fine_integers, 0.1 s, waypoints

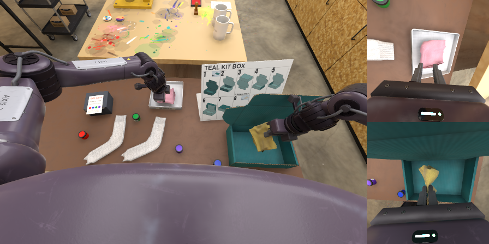R 360 -330 182, 12 13 -98, 7 -99 -12, 3. L 592 130 110, 38 0 -93, 93 -1 38, 26. Base. Camera 119 2 742, 45 2 -89, 5 -100 0
35967,-32960,18190,-30106,-936,-1952,334,59188,13024,11029,20169,20010,3905,2595,0,0,0

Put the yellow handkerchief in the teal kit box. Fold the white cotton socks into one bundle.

36348,-35243,15758,-30172,-871,-1864,254,59148,13103,10996,20156,19982,3855,2595,7,-63,-1
